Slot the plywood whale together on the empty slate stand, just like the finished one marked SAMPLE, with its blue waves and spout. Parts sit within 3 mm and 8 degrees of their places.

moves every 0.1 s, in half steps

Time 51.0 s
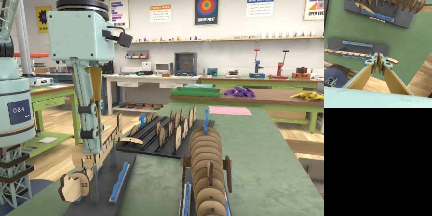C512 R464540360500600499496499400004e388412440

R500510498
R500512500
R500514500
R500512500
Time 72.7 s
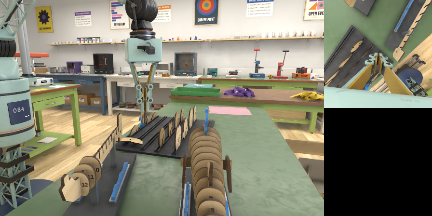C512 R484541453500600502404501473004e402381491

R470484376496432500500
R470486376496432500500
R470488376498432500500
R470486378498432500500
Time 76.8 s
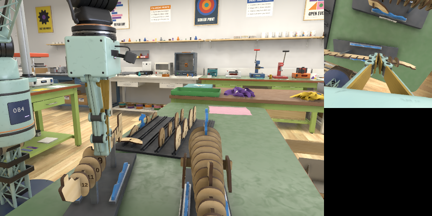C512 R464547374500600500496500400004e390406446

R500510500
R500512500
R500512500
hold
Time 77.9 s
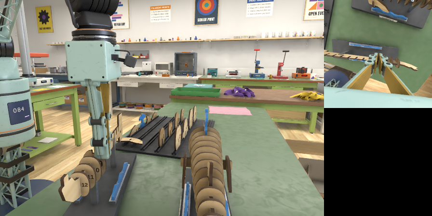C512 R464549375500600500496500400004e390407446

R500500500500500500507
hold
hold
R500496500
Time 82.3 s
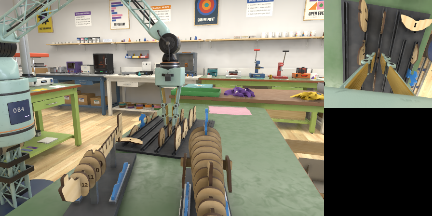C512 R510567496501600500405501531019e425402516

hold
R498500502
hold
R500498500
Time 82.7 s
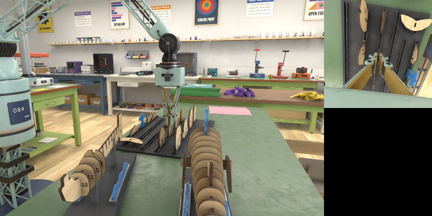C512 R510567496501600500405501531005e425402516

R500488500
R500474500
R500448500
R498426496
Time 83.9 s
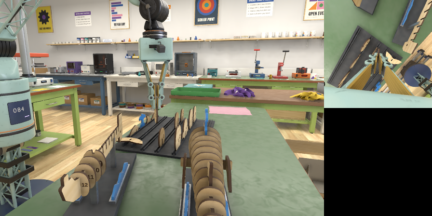C512 R493539459501600501402501478005e407383497

R448486384498434502500
R448484384498432500500
R448484384496432500500
R450484384496432502500
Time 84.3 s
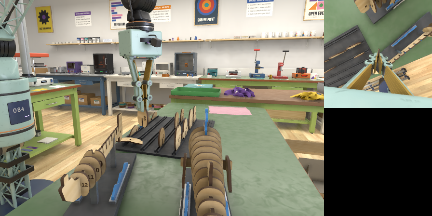C512 R482536434501600501425501434005e399382483

R450484386496432502500
R450484386498432502500
R448486384498432500500
R450486384498434500500
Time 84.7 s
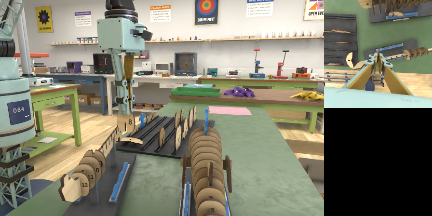C512 R471532410500600501466501406005e392384470

R450486388498444500500
R452488394496456500500
R458494406496472500500
R468500424496486500500
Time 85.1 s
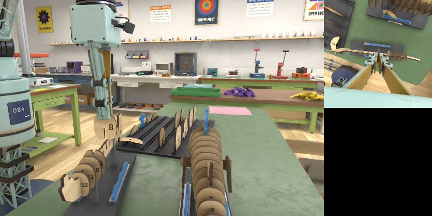C512 R463530391501600501493501400005e385387458

R478508448496494502500
R486512466
R494516484
R500514496
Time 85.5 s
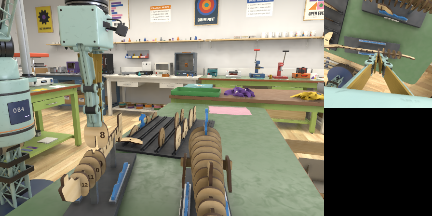C512 R459533382500600500496500400005e384390453

R500510502
hold
hold
hold
R502500500502500500500
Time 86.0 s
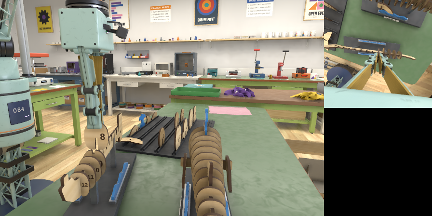C512 R459533382500600499496499400005e384391453

R502502500504500500500
R502506500504500500500
R500510500
R500510498
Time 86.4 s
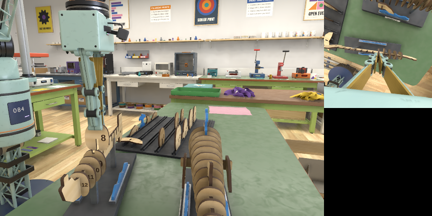C512 R459534382500600502496502400005e385392452

R500510498
R500510500
R500512500
R500512500
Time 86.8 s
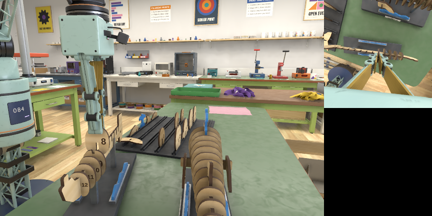C512 R459537382500600502496502400005e385394452

R500510500
R500510500
R500510500
R500512500
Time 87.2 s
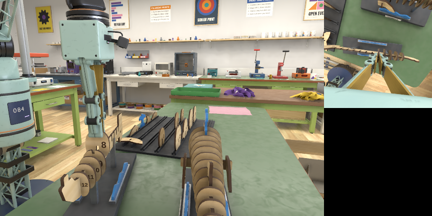C512 R459539382500600502496502400005e386395451

R500512500
R500512500
R500512500
R500510500
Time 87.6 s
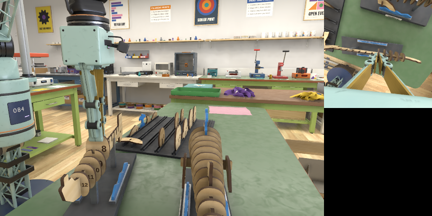C512 R459542382500600502496502400005e386396451

R500510500
R500510500
R500510500
R500510500
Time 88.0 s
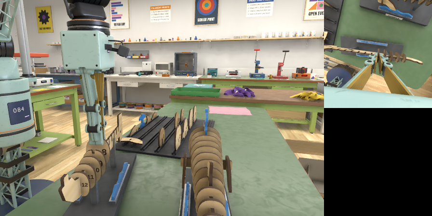C512 R459544382500600502496502400005e387397450

R500510500
R500512500
R500512500
R500512500
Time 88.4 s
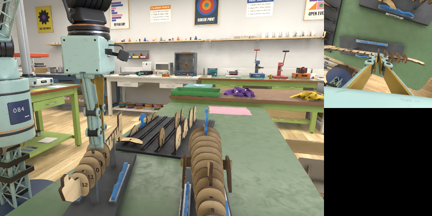C512 R459546382500600502496502400005e387398450

R500510500
R500508500
hold
hold
R500502500500500500510
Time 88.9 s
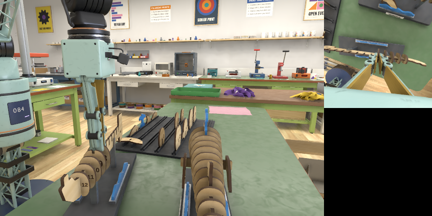C512 R459548382500600501496501400005e388399449

R500502500500500500507
hold
hold
R500498500
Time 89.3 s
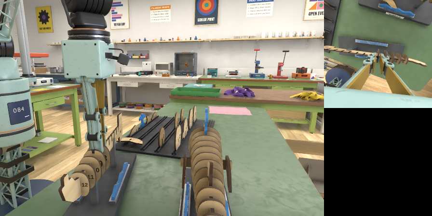C512 R459548382500600501496501400013e388399449

R500486500
R500472500
R502454506
R508444518
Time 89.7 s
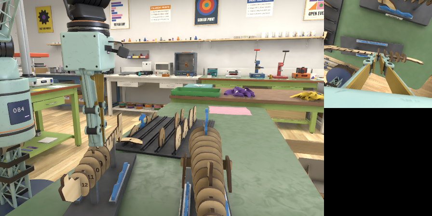C512 R460543383500600501496501400013e387396451

R522444554500502500500
R536458590502506502509
R548478616500514502500
R550498624500522502500
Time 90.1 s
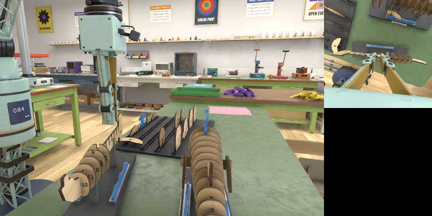C512 R466534399500600501491501400022e389387462

R550510626502530502500
R550514626502538500500
R552516626502544500500
R552514628502548500500
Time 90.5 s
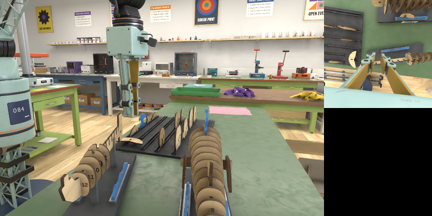C512 R477536426500600500465500407022e396383477

R552518626504548500500
R550516628504548500500
R550516628504548500500
R550516626502548500500
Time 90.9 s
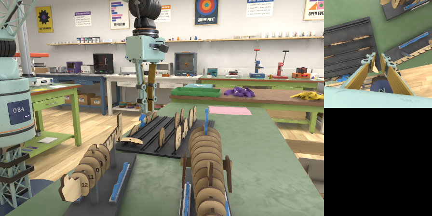C512 R488540453500600500434500425022e404382492

R550516626502546498500
R550516626502546498500
R550516626502548498500
R550516626502548500500
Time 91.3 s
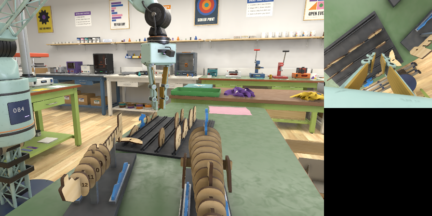C512 R498543479500600499412500453022e411384507

R550516626502546498500
R552516626502546498500
R552514628504548498500
R552516626504548498500
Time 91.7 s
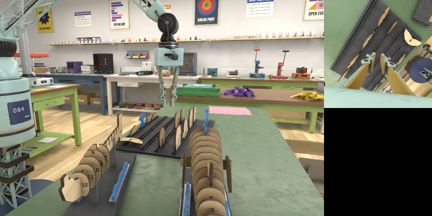C512 R509546506500600499401500486022e418388523

R552516626502546498500
R550516626502544498500
R550518626502538498500
R550518624502532498500
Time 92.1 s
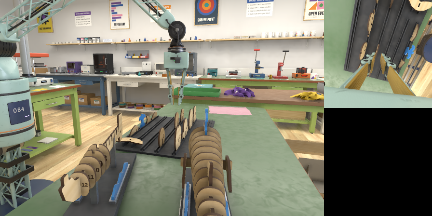C512 R518549529499600499401500515022e425396539

R548518616502522498500
R542520604502514498500
R532522582
R524524560502502496500
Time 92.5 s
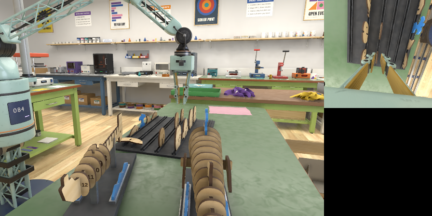C512 R528554555499600499405499531022e430405552

R514524530
R506520508
R500512498
R500506498
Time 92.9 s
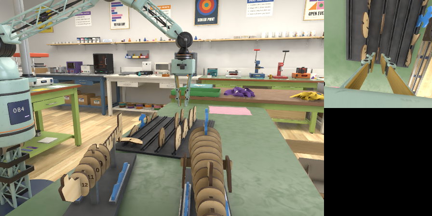C512 R530558559500600499405500531022e432409555

hold
R500500498
hold
hold
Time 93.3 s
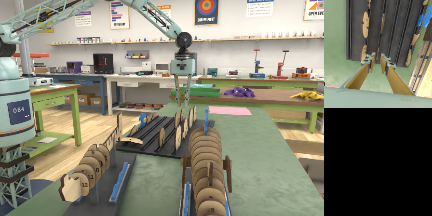C512 R530558559500600500405500531022e432408554

hold
R500498500
hold
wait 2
R500510500
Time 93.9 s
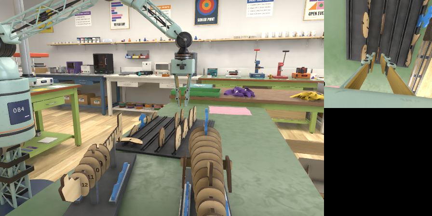C512 R530558559500600500405500531022e431408554

R500520500
R500532500
R498532500502500502500
R498526500
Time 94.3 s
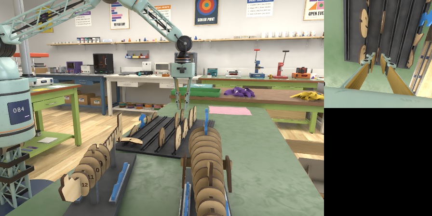C512 R530563559500600500405500531022e433412554

R500518500500500500478
hold
hold
hold
